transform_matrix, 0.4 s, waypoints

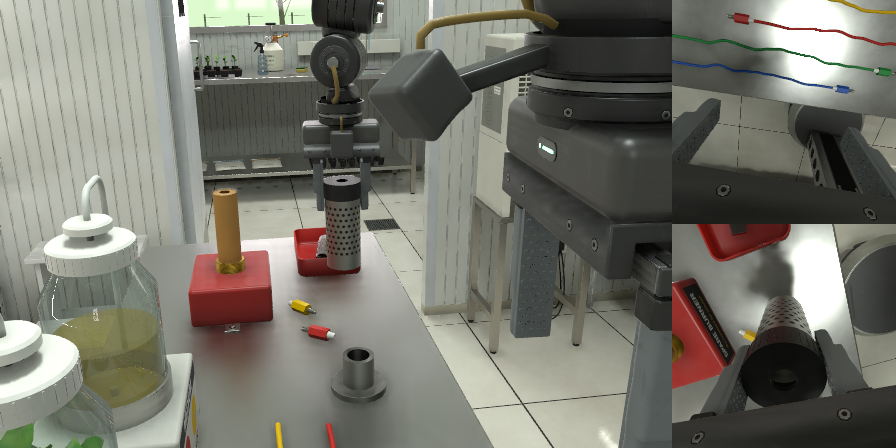R 495 -256 1042, 0 0 -100, -100 4 0, 55. L 435 413 1160, 0 0 -100, 0 -100 0, 110. Base. Camera 559 657 1323, -6 -94 -33, -100 7 -2
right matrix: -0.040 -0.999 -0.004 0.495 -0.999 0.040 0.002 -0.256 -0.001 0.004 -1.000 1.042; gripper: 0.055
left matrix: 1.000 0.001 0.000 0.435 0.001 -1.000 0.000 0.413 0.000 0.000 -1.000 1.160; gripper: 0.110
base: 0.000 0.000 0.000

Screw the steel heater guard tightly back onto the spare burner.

right matrix: 0.095 -0.995 0.001 0.591 -0.995 -0.095 0.000 -0.257 0.000 -0.001 -1.000 1.158; gripper: 0.047
left matrix: 1.000 0.000 0.000 0.435 0.000 -1.000 0.000 0.414 0.000 0.000 -1.000 1.160
